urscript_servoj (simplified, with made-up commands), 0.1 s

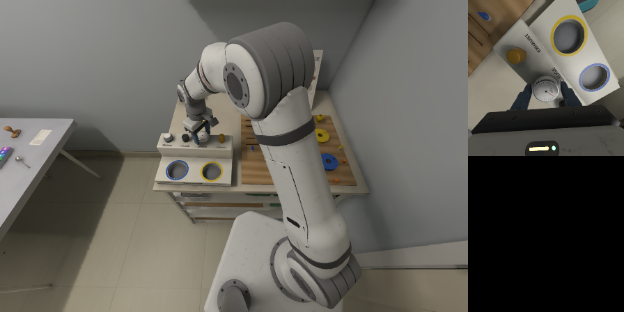R joints -55 35 97 0 49 161, 382 459 139, 0 0 -100, -96 28 0, 58. Torso joints 530. Base. Head 20 57. Camera -11 174 717, 51 19 -84, 35 -94 0
servoj([-0.9586, 0.6026, 1.6896, 0.0031, 0.8519, 2.8072])
rq_move(120)
set_torso([0.530])
set_base([0.000, 0.000, 0.0000])
set_head([0.3525, 1.0023])

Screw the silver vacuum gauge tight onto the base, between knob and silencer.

servoj([-0.9585, 0.6036, 1.6950, 0.0014, 0.8462, 2.3982])
set_base([0.000, 0.000, 0.0001])
